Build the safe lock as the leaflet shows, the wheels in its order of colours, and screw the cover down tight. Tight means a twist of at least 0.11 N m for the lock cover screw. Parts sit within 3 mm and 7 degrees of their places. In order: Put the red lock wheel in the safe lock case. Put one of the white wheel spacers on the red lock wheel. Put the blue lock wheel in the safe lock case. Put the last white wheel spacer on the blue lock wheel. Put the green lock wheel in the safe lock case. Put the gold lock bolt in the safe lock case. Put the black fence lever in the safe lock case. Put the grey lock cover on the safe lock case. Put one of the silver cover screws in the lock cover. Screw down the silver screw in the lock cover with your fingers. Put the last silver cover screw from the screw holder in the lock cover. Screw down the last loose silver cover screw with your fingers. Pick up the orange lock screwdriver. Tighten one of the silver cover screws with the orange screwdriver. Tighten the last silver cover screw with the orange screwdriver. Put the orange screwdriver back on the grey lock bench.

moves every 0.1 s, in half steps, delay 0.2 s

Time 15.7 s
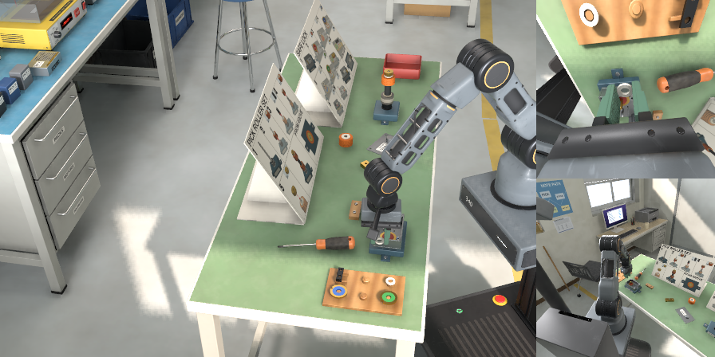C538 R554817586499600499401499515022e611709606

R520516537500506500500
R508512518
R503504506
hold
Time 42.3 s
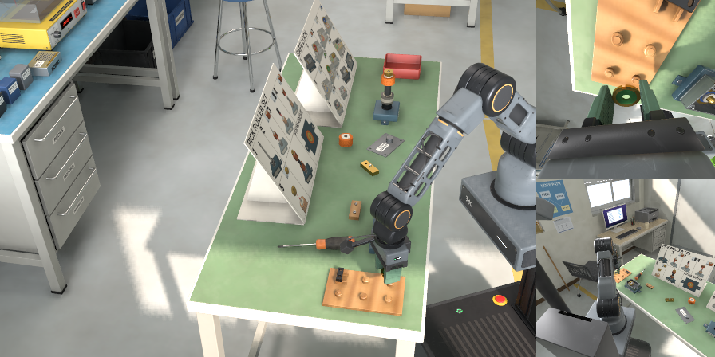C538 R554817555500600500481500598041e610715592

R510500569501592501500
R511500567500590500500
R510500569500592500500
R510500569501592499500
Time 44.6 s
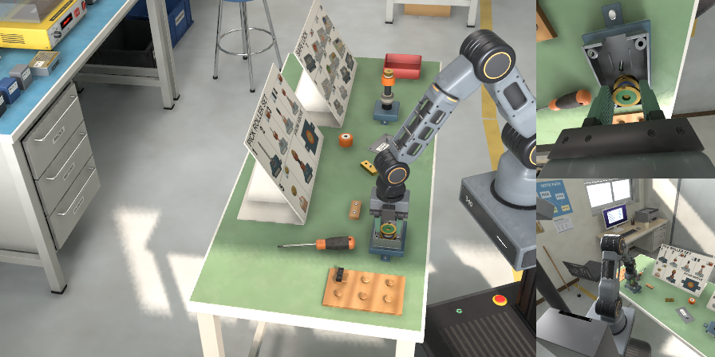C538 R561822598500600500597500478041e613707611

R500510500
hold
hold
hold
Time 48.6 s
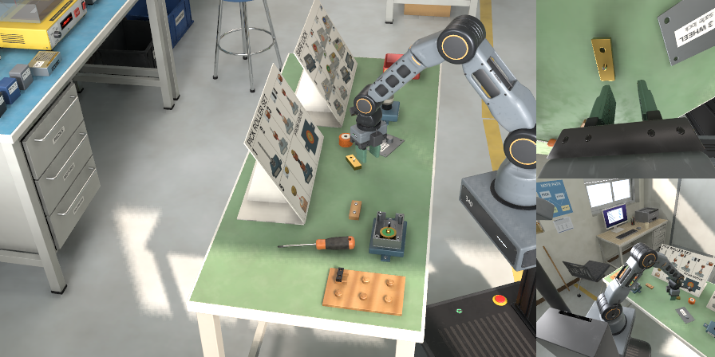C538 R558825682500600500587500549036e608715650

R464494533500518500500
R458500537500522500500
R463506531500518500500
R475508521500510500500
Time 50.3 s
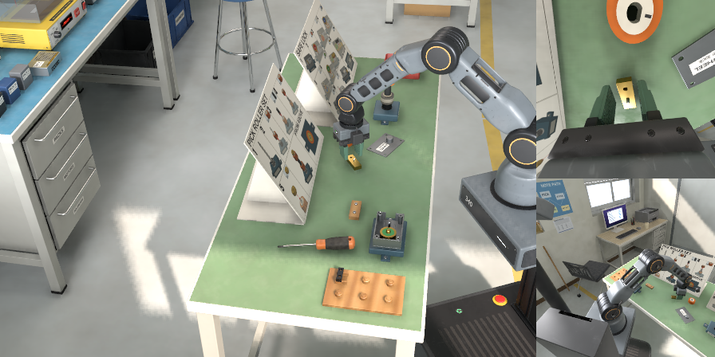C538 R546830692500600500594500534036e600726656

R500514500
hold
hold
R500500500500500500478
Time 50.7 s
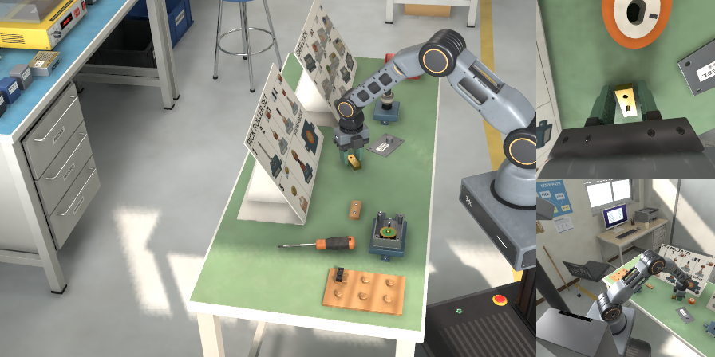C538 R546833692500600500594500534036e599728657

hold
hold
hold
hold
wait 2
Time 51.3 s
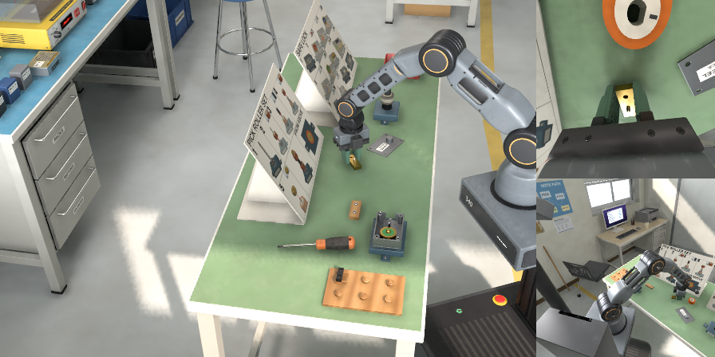C538 R546833692500600500594500534024e599728657

hold
R501484499
R501466499
R499442499
R500426494500496500500
R505432472500476500500
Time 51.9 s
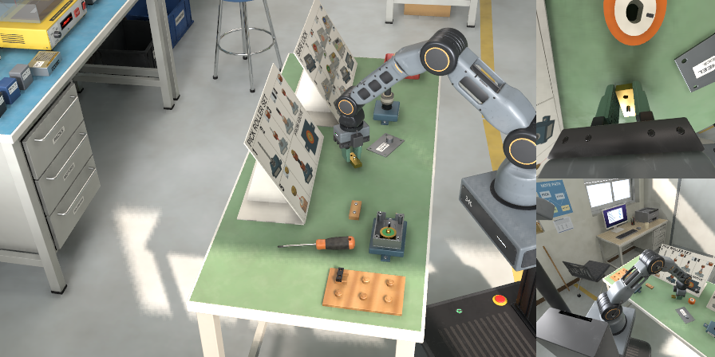C538 R547829692500600500594500534024e601724655

R511446444500452500500
R517472420499430499500
R519490406499418499500
R520498399499412499500
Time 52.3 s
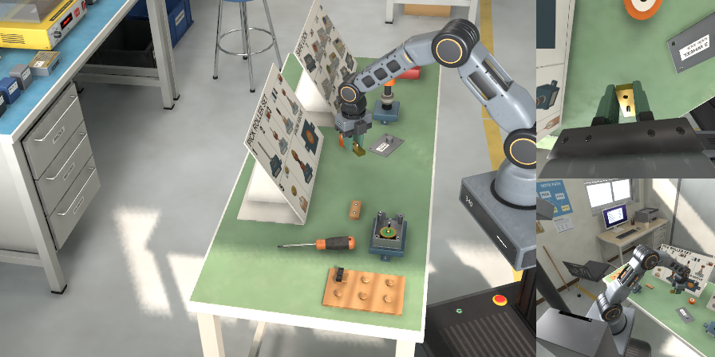C538 R548817686500600501586500551024e606717650

R521498397497410500500
R521498397497410500500
R521498397499410499500
R521500397500412500500
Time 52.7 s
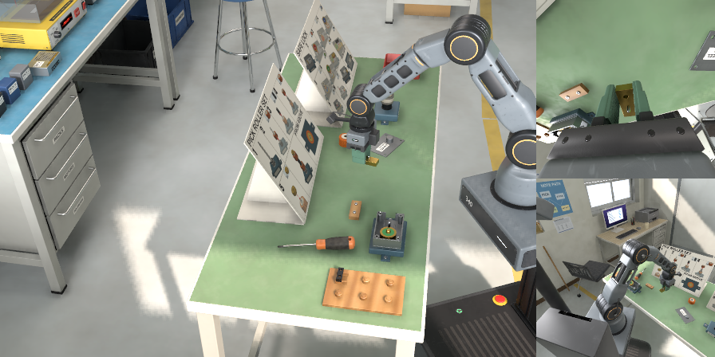C538 R552815665500600500539500592024e610710639

R521500397497410500500
R520498396497410500500
R520498399499412499500
R521500397500410500500
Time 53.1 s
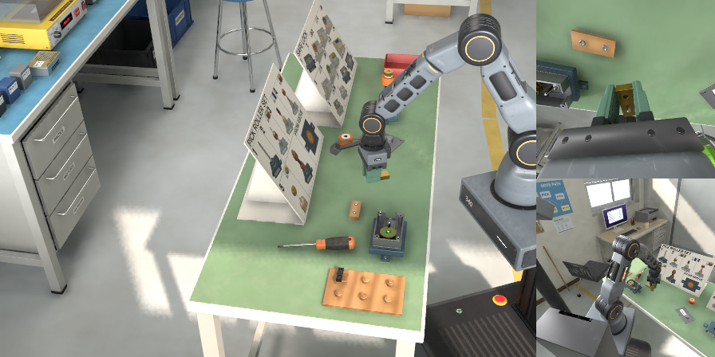C538 R556816642500600500473500596024e614706630

R520500399499412499500
R519502406499412499500
R515504419499418499500
R510512442497446500500
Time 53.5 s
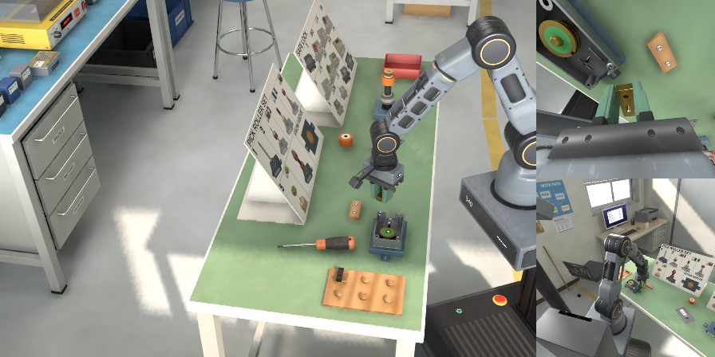C538 R560816620500600501420500560024e618704621

R506518464497478500500
R504514484500494500500
hold
hold
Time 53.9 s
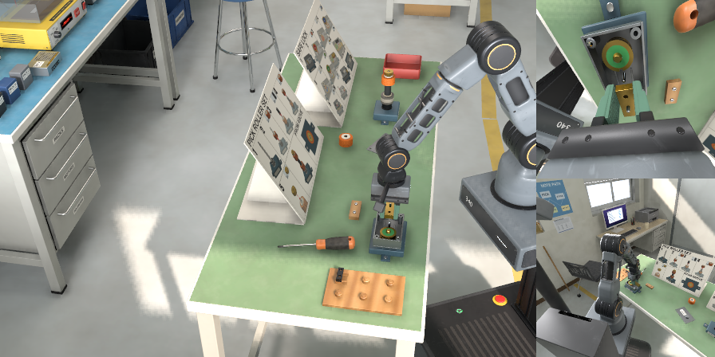C538 R563818607500600500403500523024e617704616

hold
hold
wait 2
R499506499499498501500
R498514496497498503500
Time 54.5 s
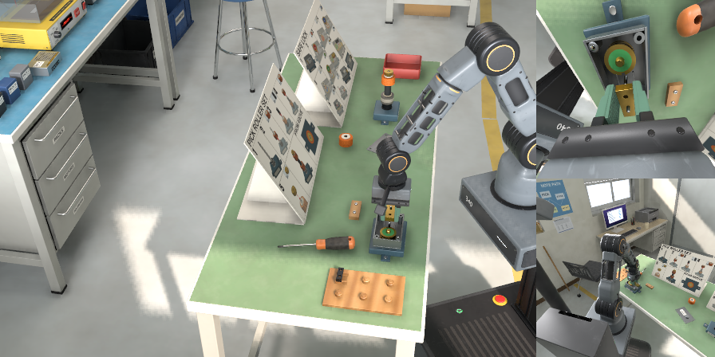C538 R563819607500600500403500522024e617704615

R500516497
R501514499
R501518499
R500526500
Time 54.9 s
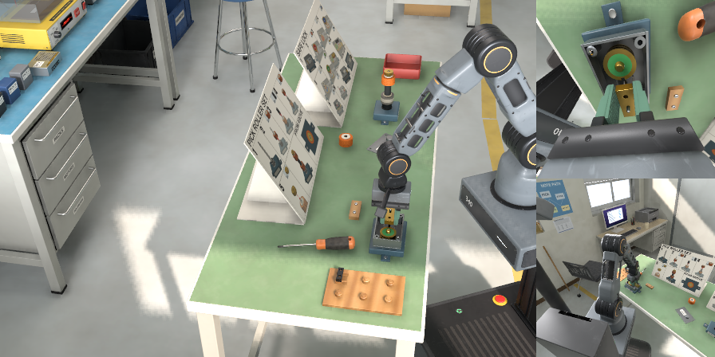C538 R563821606498600499402499522024e615705615

R500530500
R500522500
R500514500
hold
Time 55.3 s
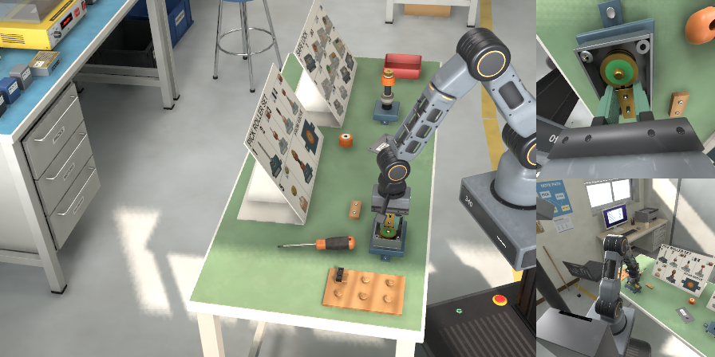C538 R563826606499600499402499522024e612707615

hold
R500500500501500501514
R500500500501500501504
hold
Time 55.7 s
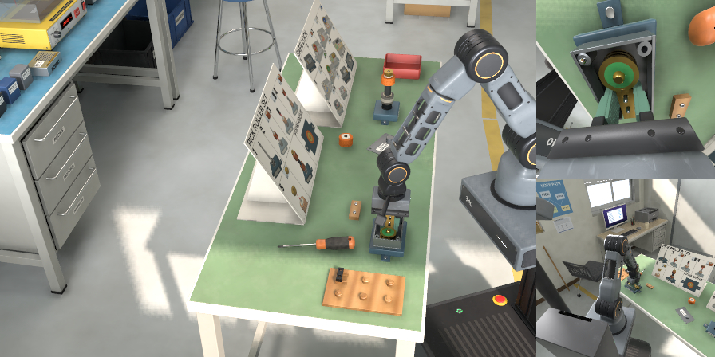C538 R563827606499600499402499522024e611708614

hold
hold
hold
hold
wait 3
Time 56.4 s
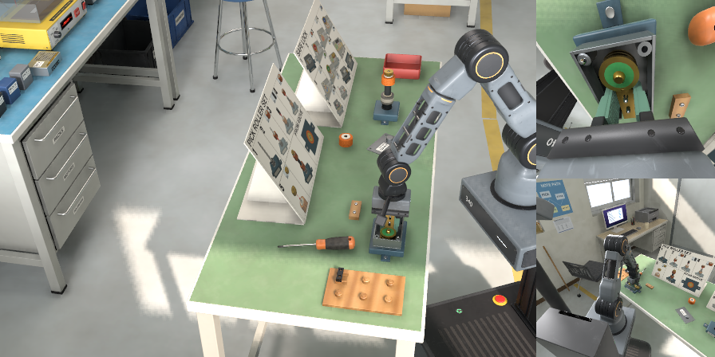C538 R563827606498600499402498521027e611708614

hold
hold
R500488500
R500476500
R500470500
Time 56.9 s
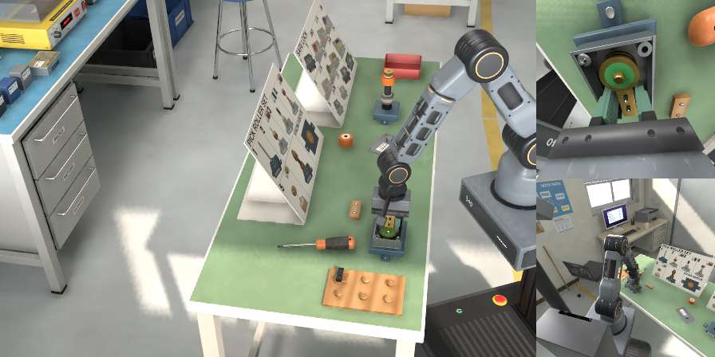C538 R563827606498600499402498521028e611708614

R499470499
R494470495
R488468486
R469478466
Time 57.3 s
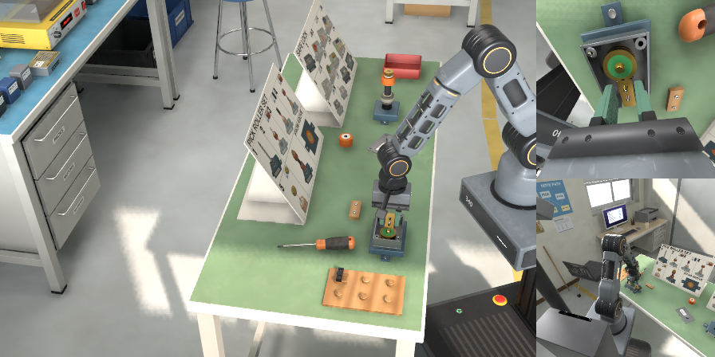C538 R562820606498600499402498521028e616705615

R448490444500500500503
R435498429500500497500
R432500426500502497500
R432500426
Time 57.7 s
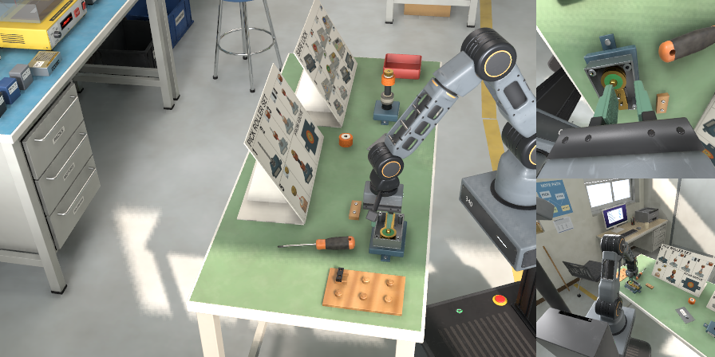C538 R554817597498600500402498521028e614706612

R430500425500502500494
R430502425
R432504426500500500493
R439512433
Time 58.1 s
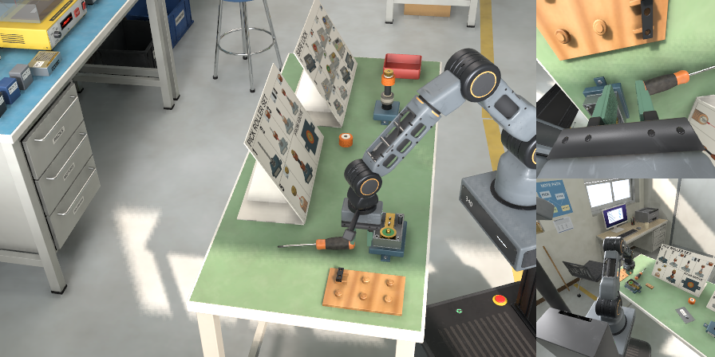C538 R540817581500600500403500523031e604715605

R450522445500502500500
R469530466
R485532484
R496520496
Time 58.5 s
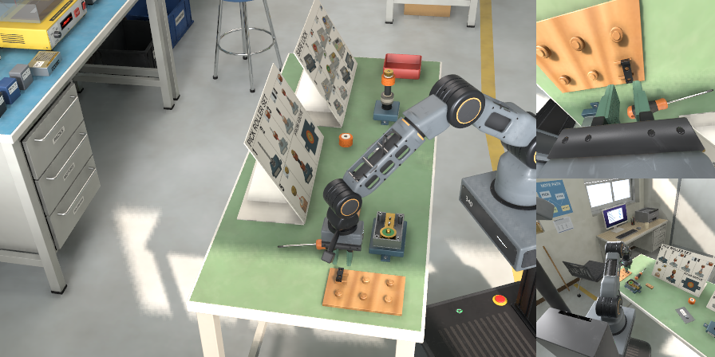C538 R528820568501600500403501523024e595726597

hold
hold
hold
hold
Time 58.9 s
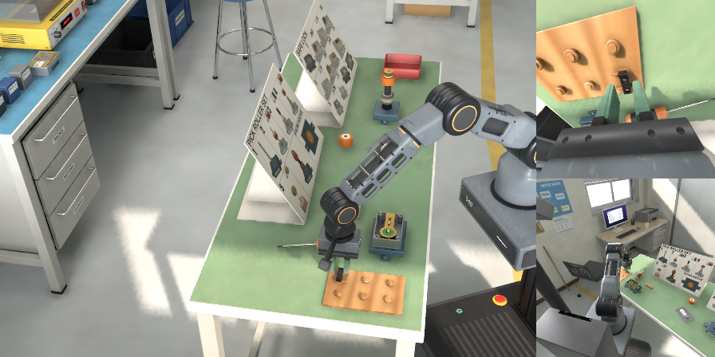C538 R527823567500600500403500524024e593730595

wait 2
R500516500500498503500
R499530499499498504500
R499532499
R500526500499500501500
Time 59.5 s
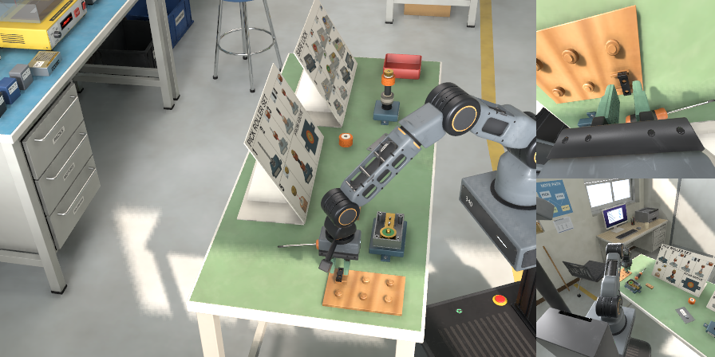C538 R527826567499600500403499523024e593730595

R500514500
R500506500
R500502500500500500483
hold
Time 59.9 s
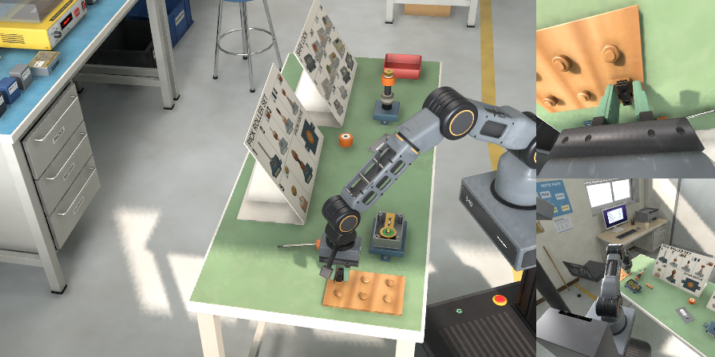C538 R526830567498600499403498523024e592733595

hold
hold
hold
hold
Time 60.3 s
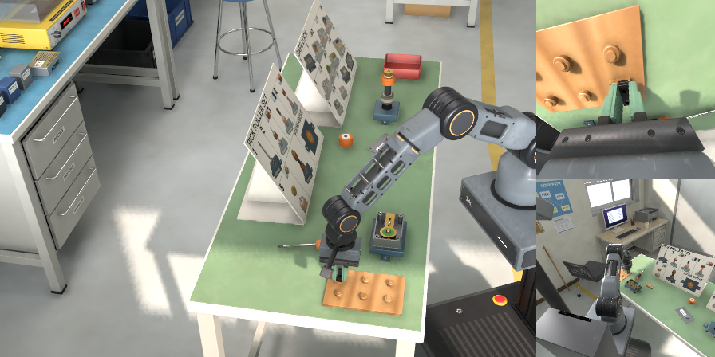C538 R527830567498600499403499523014e592733595

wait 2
R500488500
R500472500
R502450504
R509440511
R528450534
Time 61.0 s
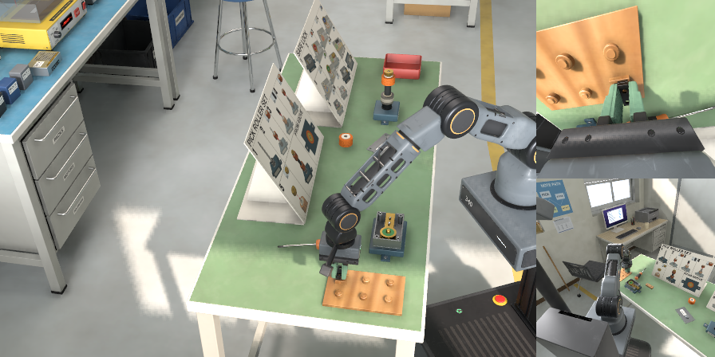C538 R527827567498600499403498523014e592731595

R550466557
R562484571
R565494574
R565500574
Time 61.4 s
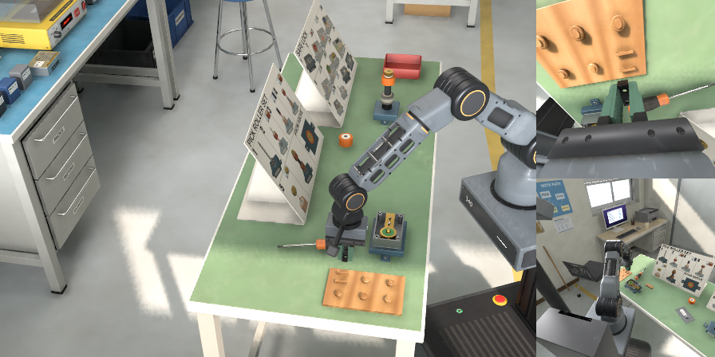C538 R532817574498600499403498523014e599721600

R567500575501500496500
R567500575
R564500575
R561502573
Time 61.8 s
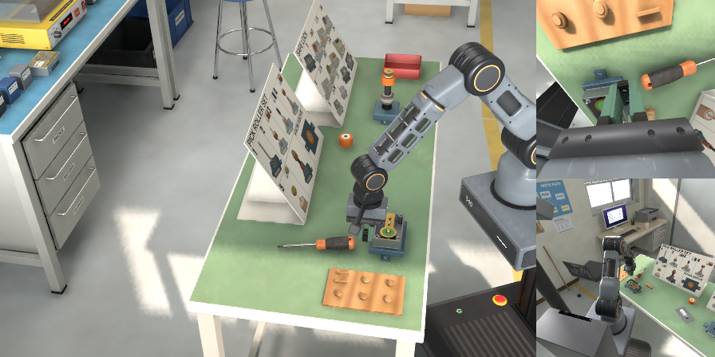C538 R547817589499600499403499523014e608711608

R555506564501500499500
R540514545
R524518527
R510512512
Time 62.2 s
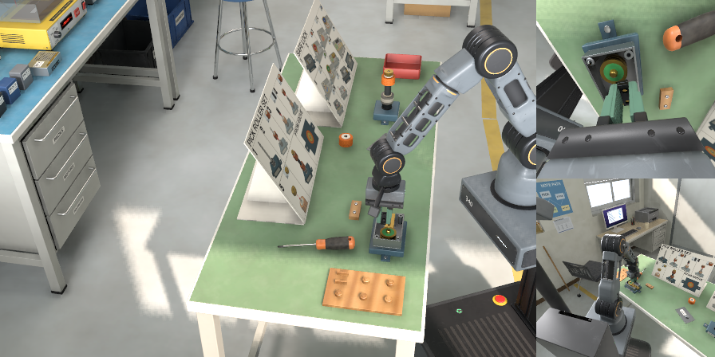C538 R560817604499600499403500523014e616705615

hold
R500500500
hold
hold
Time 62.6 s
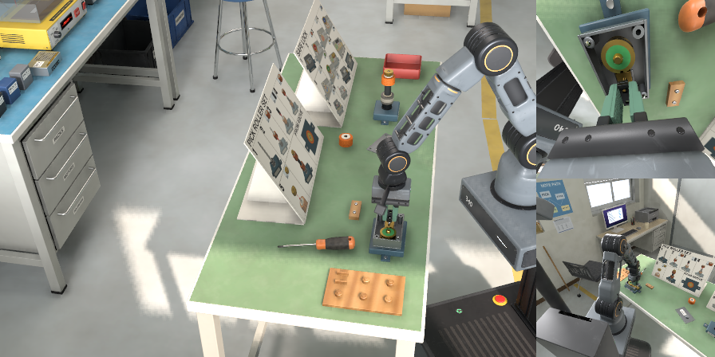C538 R563820608500600500403500523014e616705616

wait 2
R499510499
R500518497500500503500
R500518497
R501514499
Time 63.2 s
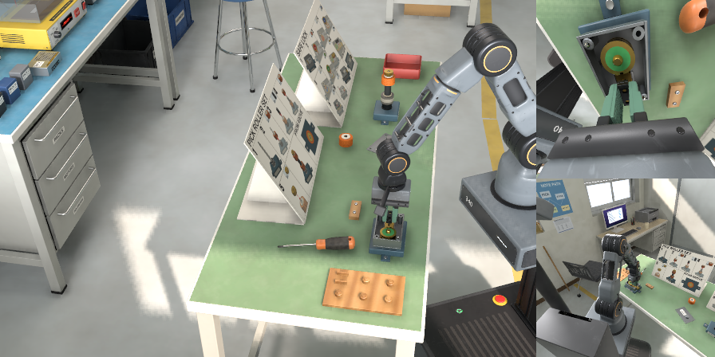C538 R563821608500600500403500523014e615705616

R501514501
R500516500
R500510500
hold
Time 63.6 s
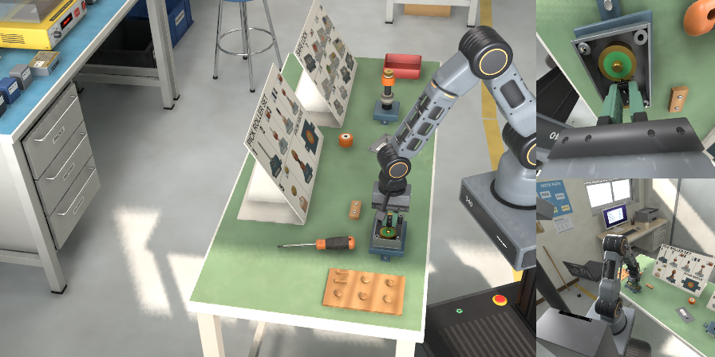C538 R563825608499600500403499523014e613706615

hold
R500500500500500500515
R500500500500500500505
hold
hold
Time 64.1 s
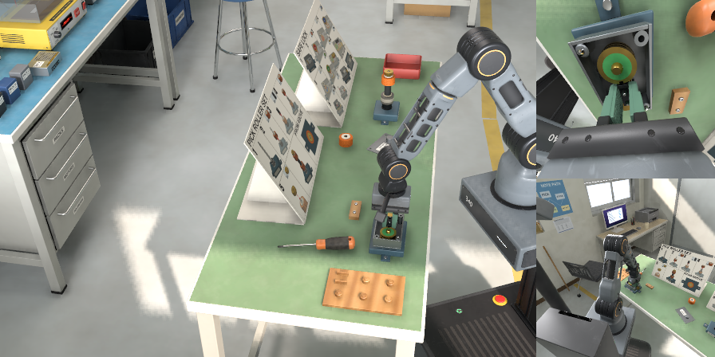C538 R563826608499600500403499523014e612707615

hold
hold
hold
hold
